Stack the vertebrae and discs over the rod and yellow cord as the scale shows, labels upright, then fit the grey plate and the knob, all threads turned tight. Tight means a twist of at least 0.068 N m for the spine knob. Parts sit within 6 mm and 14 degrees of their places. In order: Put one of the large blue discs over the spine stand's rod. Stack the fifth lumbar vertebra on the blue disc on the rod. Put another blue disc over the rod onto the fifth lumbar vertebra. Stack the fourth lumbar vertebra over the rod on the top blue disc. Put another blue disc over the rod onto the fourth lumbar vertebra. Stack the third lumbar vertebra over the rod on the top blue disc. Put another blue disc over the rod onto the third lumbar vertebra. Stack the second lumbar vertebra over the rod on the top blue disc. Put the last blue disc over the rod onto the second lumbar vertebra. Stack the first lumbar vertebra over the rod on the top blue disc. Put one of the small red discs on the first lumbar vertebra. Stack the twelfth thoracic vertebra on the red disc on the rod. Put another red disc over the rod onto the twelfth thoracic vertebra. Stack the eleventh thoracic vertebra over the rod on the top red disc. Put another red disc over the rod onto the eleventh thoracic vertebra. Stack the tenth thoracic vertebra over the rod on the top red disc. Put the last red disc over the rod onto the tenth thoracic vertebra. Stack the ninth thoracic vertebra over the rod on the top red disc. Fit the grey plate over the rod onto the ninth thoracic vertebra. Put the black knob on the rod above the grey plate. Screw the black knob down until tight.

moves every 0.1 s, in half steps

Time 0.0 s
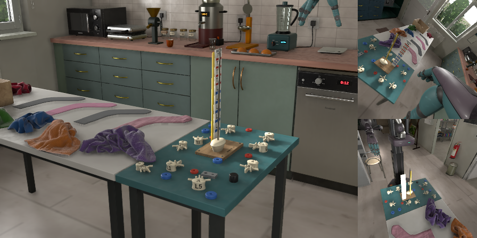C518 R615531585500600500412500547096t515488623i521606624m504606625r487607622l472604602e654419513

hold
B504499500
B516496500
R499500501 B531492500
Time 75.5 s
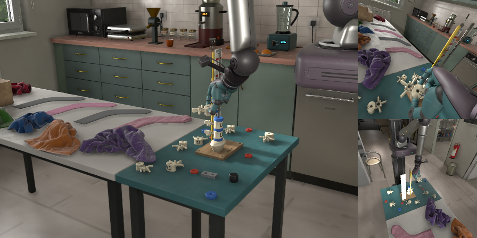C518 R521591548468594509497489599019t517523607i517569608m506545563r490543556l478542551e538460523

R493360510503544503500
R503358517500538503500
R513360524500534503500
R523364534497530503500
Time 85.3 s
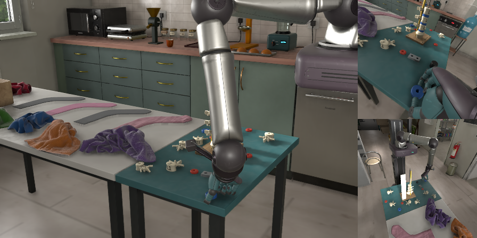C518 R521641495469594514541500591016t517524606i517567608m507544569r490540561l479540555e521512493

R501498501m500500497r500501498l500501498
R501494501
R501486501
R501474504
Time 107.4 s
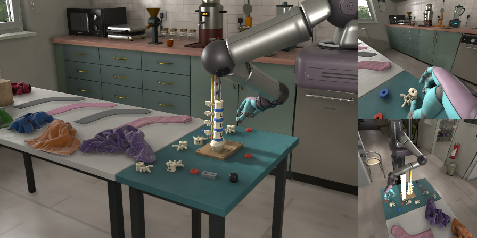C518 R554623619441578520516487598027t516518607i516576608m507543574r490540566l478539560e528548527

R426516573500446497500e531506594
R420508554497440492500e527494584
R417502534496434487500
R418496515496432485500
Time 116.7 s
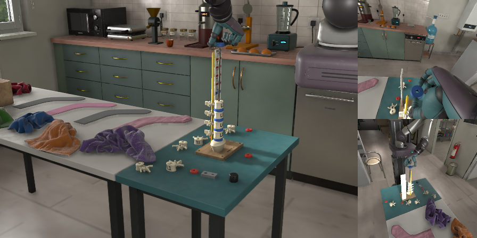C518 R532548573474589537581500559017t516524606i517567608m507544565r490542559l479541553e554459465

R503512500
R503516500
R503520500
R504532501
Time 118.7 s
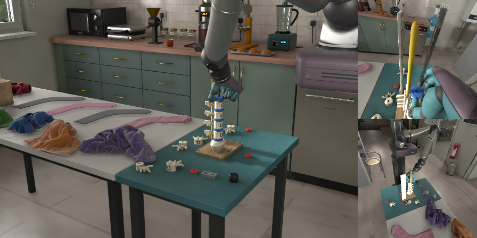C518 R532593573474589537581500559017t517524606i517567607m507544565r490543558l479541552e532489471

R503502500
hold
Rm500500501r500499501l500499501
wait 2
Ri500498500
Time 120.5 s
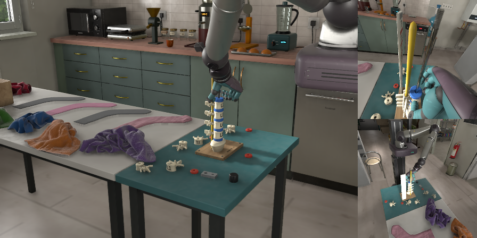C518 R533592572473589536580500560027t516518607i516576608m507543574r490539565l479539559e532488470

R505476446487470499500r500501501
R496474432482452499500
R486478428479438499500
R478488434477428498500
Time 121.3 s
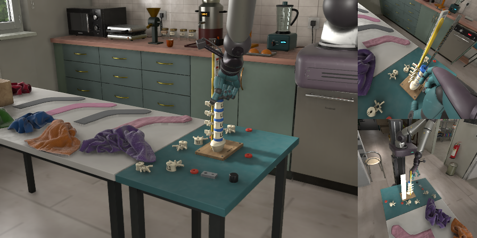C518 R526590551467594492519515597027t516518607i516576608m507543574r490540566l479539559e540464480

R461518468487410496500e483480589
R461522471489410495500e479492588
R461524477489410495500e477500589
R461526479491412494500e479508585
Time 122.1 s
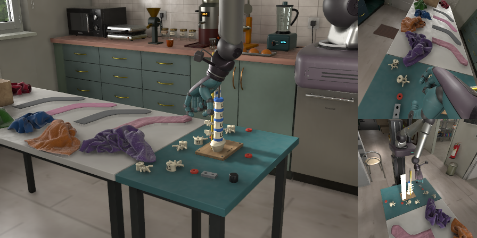C518 R513598542499593463429526566027t516518607i516576608m507543574r490540566l479539559e534464506

R467530491499410499500
R469530492497410500500
R469532492499410501500e475546534
R470532493499410501500e474552524
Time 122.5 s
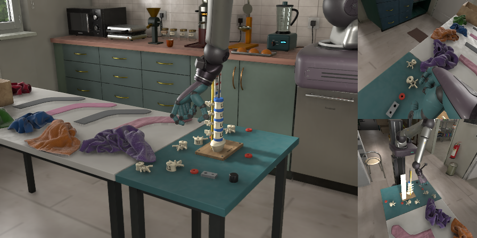C518 R509603541516593466408526528027t516518607i516576608m507543574r490540566l479539559e530470515

R473532493499410501500e473556516
R474532495497410503500
R474532495497410503500
R474532495497410506500
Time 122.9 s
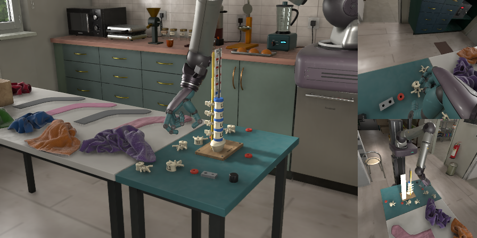C518 R504609540531593479407525472027t516518607i516576608m507543574r490540566l479539559e526480517

R477532495496410504500
R477532495494412506500
R479532496493412504500
R480530497493412504500
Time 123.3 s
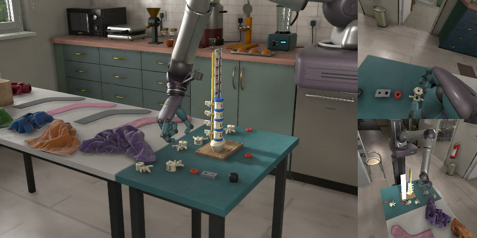C518 R500615540536593494432521430027t516518607i516576608m507543574r490540566l479539559e522490519

R482530496492412503500
R483530497490412504500
R484530496489410503500
R486530497487410502500
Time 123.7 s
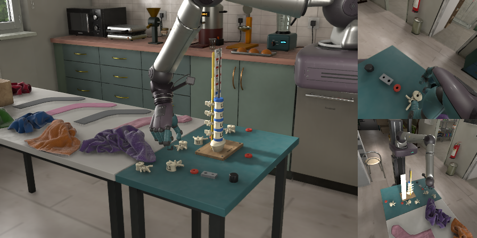C518 R497620540534594507475516404027t516518607i516576608m507543574r490540566l479539559e520501519

R486530497487412499500
R489532497487412499500
R490532499487412496500
R491532497486414495500
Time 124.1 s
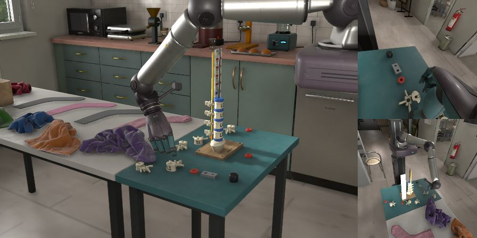C518 R494625540529594516525508404027t516518607i516576608m507543574r490540566l479539559e519514518

R491530497487416493500
R493528499490428493500
R497524500491446494500
R500518500496466496500
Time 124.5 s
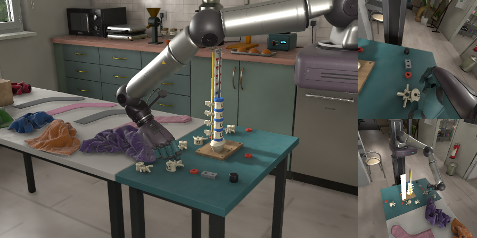C518 R493630540526594521560501420027t516518607i516576608m507543574r490540566l479539559e520527516

hold
hold
hold
hold
R504508499
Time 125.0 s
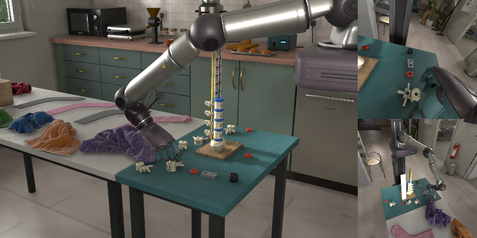C518 R493631540525594522564501423027t516518607i516576608m507543574r490540566l479539559e521530516

R506520497
R507530498499500501500
R507532498t501506500i501495500
R506526500
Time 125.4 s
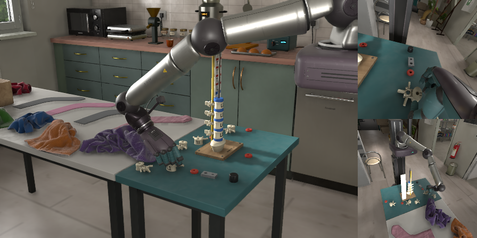C518 R493635539525595521564500423026t516518607i516575608m507543574r490540566l479539559e522533517

R503518500t501505499i501495500
R503512500i500495500
Ri500495500
R503504500t499497500i500499500
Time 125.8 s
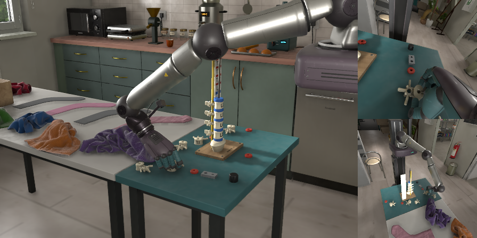C518 R493638539525595521564501423018t517523606i517568608m507543574r490540566l479539559e522536518

Rt500501500i501498499m500500499r500500499l500500499
Rt500505499i501495498m500500497r500500497l501500497
Rt500507498i501494497
Rt501509498i501491498m500500497r500500497
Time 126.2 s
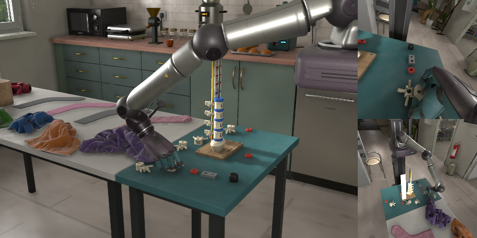C518 R493638539525595521564501423017t517523606i518568607m507543571r491540563l479539557e522536518

Ri501491497m500500497r500500497l500500498
Rm500500497l500500498
Rm500500497r500500497l500500498
Rt500508497m500500497r500500497l500501498
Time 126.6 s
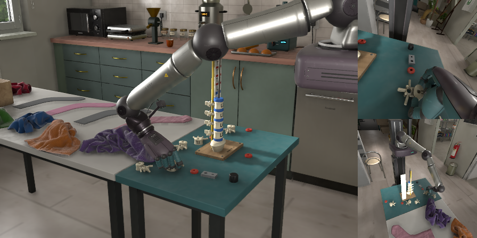C518 R493638539525595521564501423017t518524607i517568607m507543568r491540561l479539555e522536518

hold
R503498500m500500497r499501498l500501498
R503494500
R503490500500504500500
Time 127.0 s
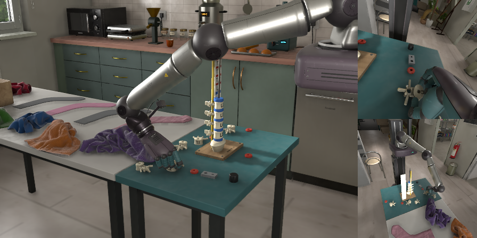C518 R493638539525595521564500423017t517524607i517568608m507543564r490541558l479541552e522536518

R501486499499512499500m500501498r500501499l500501499
R501480496499530499500
R501474490496554499500
R500468486493576499500m500501500r500501499l500501499
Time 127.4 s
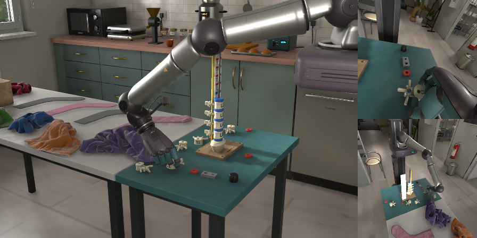C518 R493635538529595515548499412017t517524607i517568608m507544563r490541557l478542552e522533520

R501466482490588499500
R500466483490592499500e496430547
R503466483490592499500
R503468483490592502500
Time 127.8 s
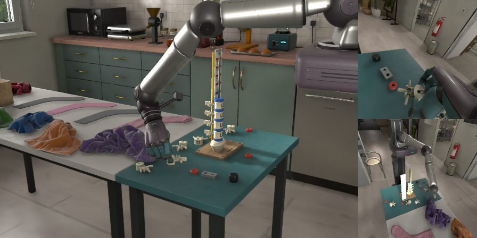C518 R493630534532595493498494400017t517524607i517568608m507545563r490542556l478542551e521522526

R504468484490590502500
R504468484492590503500
R505468486492588503500
R505466486492588506500
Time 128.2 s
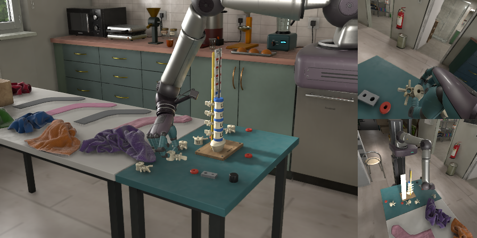C518 R493625531522594475450489414017t517524607i517568608m507545563r490542556l478542551e522508532

R507464487493588507500
R508462489493588507500
R508462489494588509500
R510460490496586507500
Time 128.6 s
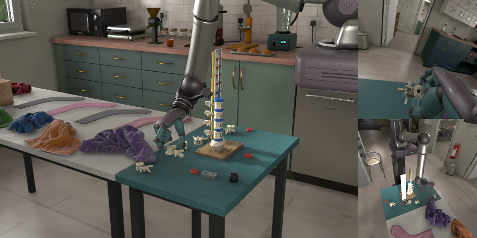C518 R493619528502594465415483450017t517524607i517568608m507545563r490542556l478542551e525495537

R511458491496584507500
R513456493496584507500
R514454494497582509500
R514452497499582507500e508456477
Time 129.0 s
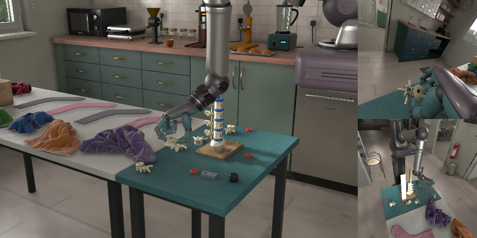C518 R493611526481592466403478494017t517524607i517568608m507545563r490542556l478542551e529485540

R514448500502582507500
R516446501502580507500
R518442504503580506500
R520436508503578506500
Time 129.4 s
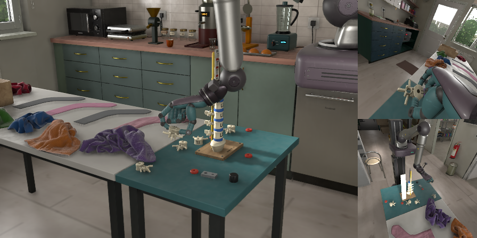C518 R495604527467592477409475532017t517524607i517568608m507545563r490542556l478542551e530478534

R523430514503578506500
R527424518501578504500
R530418524501578504500
R534412531500576503500
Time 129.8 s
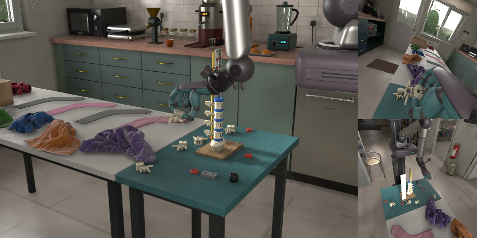C518 R499590531458591497435472571017t517524607i517568608m507545563r490542556l478542551e533467524

R536406538499574501500
R542402546497574500500
R545398554494572500500
R550396563492572500500
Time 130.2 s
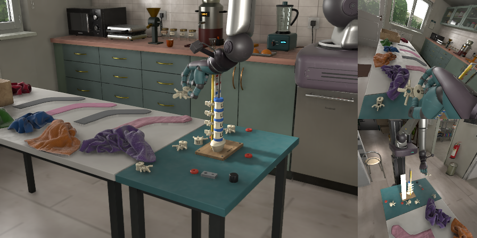C518 R506575539461591513469474592017t517524607i517568608m507545563r490542556l478542551e544452519

R553396568489570500500
R558398575486570500500
R561402581483570500500t499508497r500501499
R564408584482572502500
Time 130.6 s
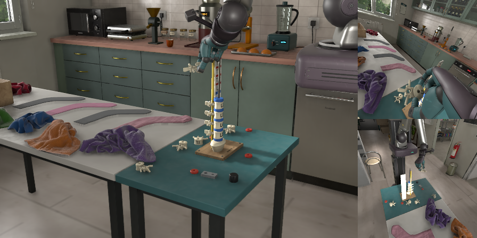C518 R516559551468592520507481598017t517524607i517568608m507545563r490542556l478542551e563437519

R565416585480574503500
R565424585479576505500
R565436585479576507500
R559452577482572507500
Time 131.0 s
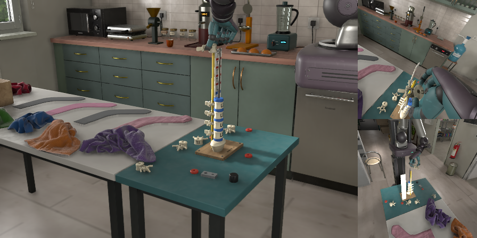C518 R526547565474594522548493588017t516524607i517568608m507545563r490543555l478542551e579430520

R550470563485564507500
R537488545489548506500
R523500528493530504500
R514506514497516503500
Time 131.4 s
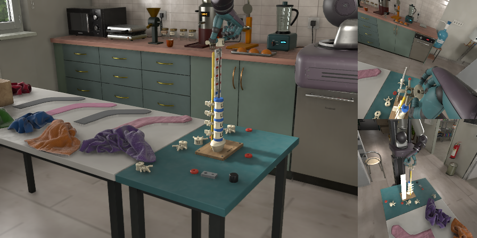C518 R532545572477595522569500573017t516524607i517568608m507545563r490543555l478542551e582430522

hold
hold
hold
hold
R499500501500508500500
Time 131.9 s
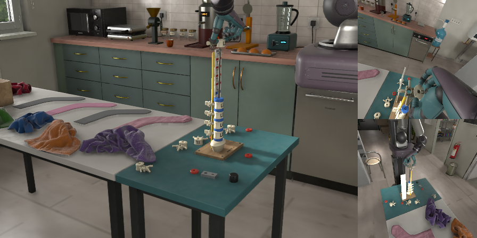C518 R533545573477595523570500571017t516524607i517568608m507545563r490543555l478542551e581430523

R497502500500514500500
R497508500500514500500
R500514500
R501516501
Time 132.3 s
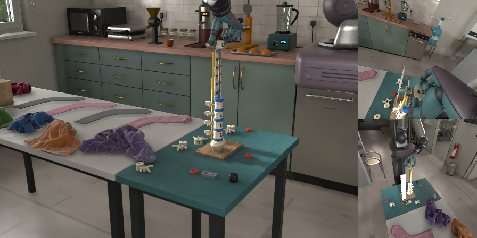C518 R532547573478595524575500566017t516524607i517568608m507545563r490543555l478542551e578431524

R504518501
R503522500
R503526500
R503530500
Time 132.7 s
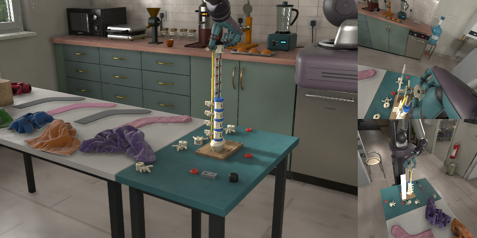C518 R532551573478595524575500566017t516524607i517568608m507545563r490543555l478542551e575432525

R503534500
R503546500
R503564500
R503586500
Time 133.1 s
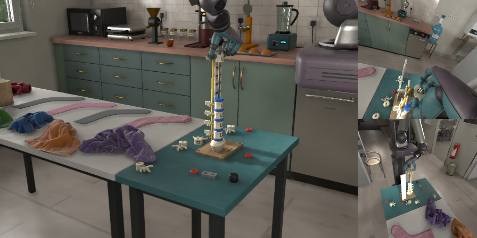C518 R532559573479595524575500566017t516524607i517568608m507545563r490543555l478542551e569436527

R503604500
R503616500
R503616500
R504598499
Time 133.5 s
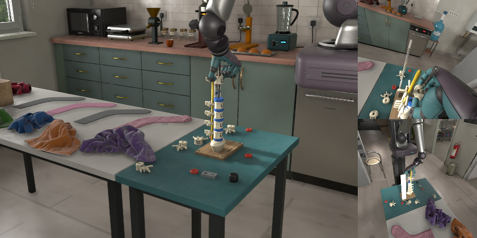C518 R532578573479595524575500566017t516524607i517568608m507545563r490543555l478542551e554446532

R506574500
R506548500
R503532500
R503520500
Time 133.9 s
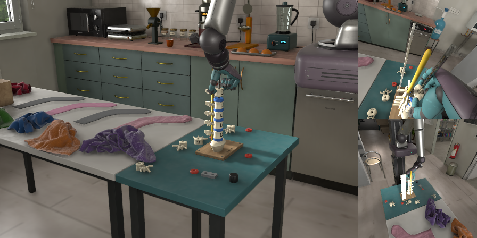C518 R532586573478595524575500566017t516524607i517568608m507545563r490543555l478542551e546453533

R503512500
R503508500
R503506500
hold
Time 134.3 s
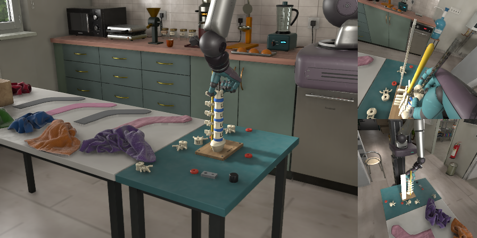C518 R532588573478595524575500566017t516524607i517568608m507545563r490543555l478542551e545455533

hold
hold
Rt500506498i501493498
Rt500502499i500497499
Rt500499500i500501500
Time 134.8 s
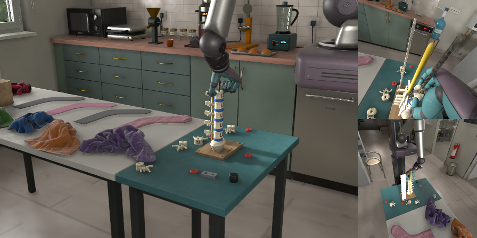C518 R532588573478595524575500566017t516524607i517568608m507545563r490543555l478542551e545455533

R501498501t500496500i500503500
Rt499494500i499505500
Rt498493500i499507499m500499505r500498504l501498503
R503498500t499497500m500500506r500499503l501497504
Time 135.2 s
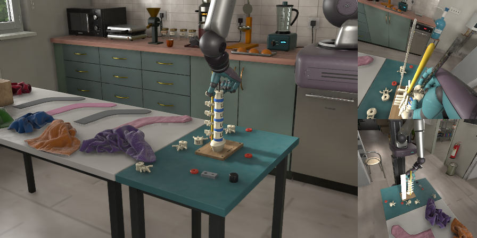C518 R532588573478595524575500566026t515518607i516573608m507545564r490542556l478542551e545455534

Rt501500500i500503500m500500506r500498507l500498504
Rm500500506r500499504l501498503
Ri500499500l501498503
R503498500i500499500m500499504r500500502l501499503
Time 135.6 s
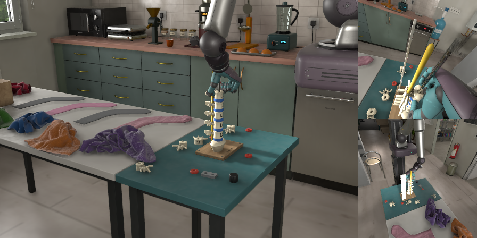C518 R532588573478595524575500566027t516518607i516576608m507544572r490540562l479539556e545455534

R507500496r500500502
R514506491
R529526481r500500502l500500501e477520483
R542552474500502500500t500502500r500500502l500501502
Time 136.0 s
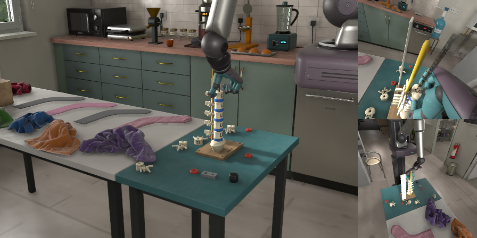C518 R534589572478595524575500566026t516518607i516575608m507544574r490540564l479538558e544456533

R556584468500504500500t500503499i500497499l500501501
R565608468503506500500t500502500i500497500
R570624471503508500500t500502499i501497499
R572628475503510503500i500499500
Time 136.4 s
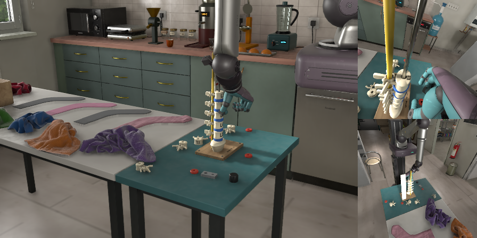C518 R543605567479594526577500564022t516521606i517573607m507544574r490540566l479539559e532470529

R569626478501512501500i500497499
R563620478501512501500t500498501i500500501
R551602482t500499501
R538578487
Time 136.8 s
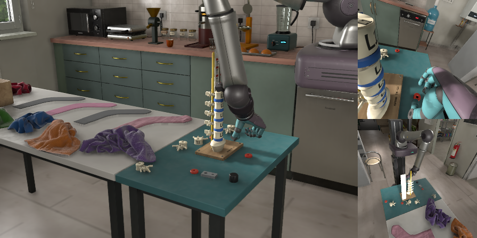C518 R553625563480594528581499559022t516521607i517572608m507544574r490540566l479539559e523493527

R523546494499502501500i500501500
hold
R506506500
hold
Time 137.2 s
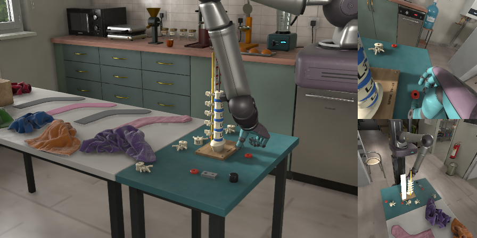C518 R556631562480594528581500558022t516521607i517573608m507544574r490540566l479539559e521500527

hold
R507514504
R513528507
R516542510
